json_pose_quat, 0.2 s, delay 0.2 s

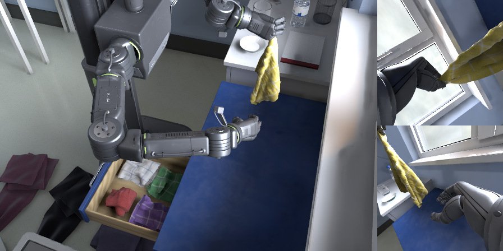R 503 -234 343, -29 77 -56, 94 35 0, 29, tips 13 18 104, 17 60 105, 3 60 105, -10 60 102, -23 62 91. L 543 -24 538, 53 78 -33, -80 59 11, 0, tips 10 -35 105, 14 -42 105, 3 -41 105, -11 -38 102, -23 -40 92. Base. Camera 606 -992 1217, -23 60 -77, 95 32 -3
{"right": {"position": [0.503, -0.234, 0.343], "rotation": [0.385, -0.504, -0.726, -0.265], "gripper": 0.029, "thumb": [0.013, 0.018, 0.104], "index": [0.017, 0.060, 0.105], "middle": [0.003, 0.060, 0.105], "ring": [-0.010, 0.060, 0.102], "little": [-0.023, 0.062, 0.091]}, "left": {"position": [0.543, -0.024, 0.538], "rotation": [0.495, -0.338, 0.741, 0.302], "gripper": 0.000, "thumb": [0.010, -0.035, 0.105], "index": [0.014, -0.042, 0.105], "middle": [0.003, -0.041, 0.105], "ring": [-0.011, -0.038, 0.102], "little": [-0.023, -0.040, 0.092]}, "base": [0.000, 0.000, 0.000]}

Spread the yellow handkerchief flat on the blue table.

{"right": {"position": [0.503, -0.231, 0.343]}, "left": {"position": [0.550, -0.006, 0.539], "rotation": [0.539, -0.244, 0.710, 0.382], "thumb": [0.015, -0.057, 0.094], "index": [0.017, -0.029, 0.100], "middle": [0.004, -0.035, 0.102], "little": [-0.023, -0.039, 0.092]}}
